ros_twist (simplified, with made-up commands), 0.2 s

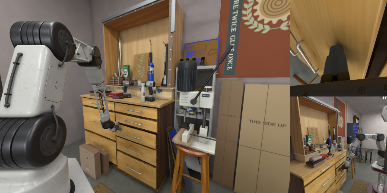R 667 562 578, 78 5 -62, 60 22 77, 0. Camera 49 -491 1103, 68 72 -14, 73 -69 0

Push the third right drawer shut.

twist: {linear: {x: 0.046, y: 0.010, z: 0.000}, angular: {x: 0.00, y: 0.00, z: 0.00}}
gripper: {position: 0.000}
